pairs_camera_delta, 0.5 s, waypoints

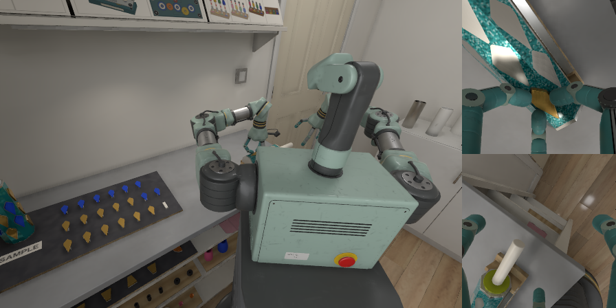R 418 -103 1177, -27 61 74, 54 73 -41, 138, tips 0 -77 147, 67 39 147, -67 39 147. L 122 -2 1052, -5 84 54, 49 49 -72, 22, tips 0 22 131, 15 -9 133, -15 -9 132. Base. Camera 659, 5 -84 -54

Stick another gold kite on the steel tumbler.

R: position x=+0 y=+0 z=+0 rotation rx=+0.0 ry=+0.1 rz=-0.1 grip=-1 thumb thumb_x=+0 thumb_y=+0 thumb_z=+0 index index_x=+0 index_y=+0 index_z=+0 middle middle_x=+0 middle_y=-1 middle_z=+0 | L: position x=-45 y=-6 z=-43 rotation rx=+0.4 ry=-7.6 rz=-4.7 grip=+21 thumb thumb_x=+0 thumb_y=+7 thumb_z=+1 index index_x=+11 index_y=-6 index_z=+0 middle middle_x=-11 middle_y=-6 middle_z=+0 | base forward=+0 left=+0 turn_left=+0.0
